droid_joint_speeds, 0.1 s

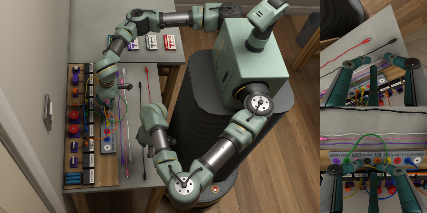R joints 78 12 -82 80 -138 112 150, 532 -13 108, -3 2 -100, 50 87 1, 29, tips 0 -37 146, 13 8 146, -13 7 147. L joints 82 45 -93 128 -134 108 139, 380 196 116, -1 4 -100, 0 100 4, 30, tips 0 37 147, 13 -8 147, -13 -8 147. Torso joints 390. Base. Camera 534 718 1297, -16 -51 -85, -99 10 12

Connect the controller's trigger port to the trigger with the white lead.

[0.04, 0.04, 0.01, 0.06, 0.02, 0.04, 0.00, 0.79, 0.000, 0.000, 0.000, 0.000, 0.000, 0.000, 0.000, 0.000, 0.000, 0.00, 0.00, 0.00, 0.00, 0.00, 0.00, 0.00, 0.79, 0.000, 0.000, 0.000, 0.000, 0.000, 0.000, 0.000, 0.000, 0.000, 0.000, 0.000, 0.000, 0.00]
